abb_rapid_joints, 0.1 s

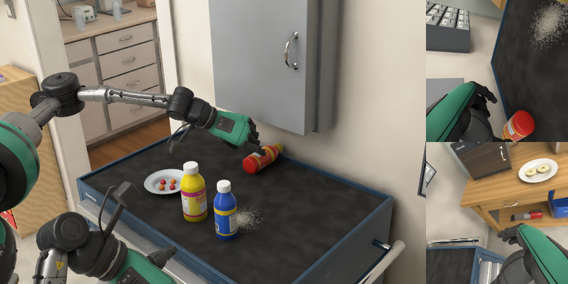R joints 63 41 -42 136 43 -104 143, 471 -72 131, 46 68 -57, 56 -72 -41, 96, tips 15 -12 123, 21 106 124, 4 106 125, -13 107 122, -28 104 102. L joints -47 101 56 105 60 -45 -9, 587 432 86, 40 54 -74, -82 57 -2, 47, tips 15 -4 124, 15 -89 126, 6 -44 74, -10 -40 66, -22 -39 59. Torso joints 246. Camera 548 -636 663, -4 89 -46, 100 1 -7
T_ROB_R: MoveAbsJ [62.8,40.8,-41.8,135.6,42.8,-103.8,143.4], vmax, fine, tool0;
T_ROB_R: g_MoveTo 96.0;
T_ROB_R: Set_thumb [14.9,-12.0,123.1];
T_ROB_R: Set_index [21.1,105.6,124.2];
T_ROB_R: Set_middle [3.9,106.3,125.3];
T_ROB_R: Set_ring [-12.5,106.7,121.6];
T_ROB_R: Set_little [-28.1,104.4,102.2];
T_ROB_L: MoveAbsJ [-46.9,100.8,55.8,105.5,60.4,-44.9,-9.2], vmax, fine, tool0;
T_ROB_L: g_MoveTo 47.5;
T_ROB_L: Set_thumb [15.3,-3.9,124.4];
T_ROB_L: Set_index [14.9,-88.9,125.6];
T_ROB_L: Set_middle [6.1,-43.7,74.2];
T_ROB_L: Set_ring [-9.9,-40.1,65.9];
T_ROB_L: Set_little [-21.6,-38.8,59.3];
Set_torso [246.0];

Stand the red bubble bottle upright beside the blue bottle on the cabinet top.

T_ROB_L: MoveAbsJ [-49.9,98.2,52.7,103.6,50.5,-34.0,-11.5], vmax, fine, tool0;
T_ROB_L: g_MoveTo 47.3;
T_ROB_L: Set_thumb [15.3,-4.4,124.4];
T_ROB_L: Set_index [14.9,-89.1,125.6];
T_ROB_L: Set_ring [-9.9,-40.1,66.0];
T_ROB_L: Set_little [-21.4,-38.8,59.3];
